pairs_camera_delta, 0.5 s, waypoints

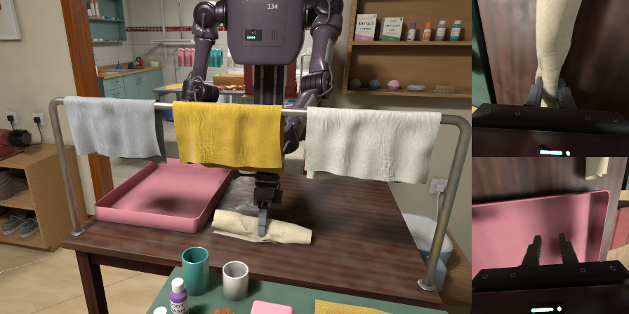R -112 3 1045, -7 100 1, -22 0 -98, 29. L 73 197 869, -7 100 5, 22 -3 97, 23. Base. Camera 510, 0 -94 -35

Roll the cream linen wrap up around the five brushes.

R: position x=+0 y=+0 z=+0 | L: position x=+0 y=-1 z=+0 rotation rx=+0.0 ry=+0.1 rz=-0.2 grip=-6 | base forward=+0 left=+0 turn_left=+0.0
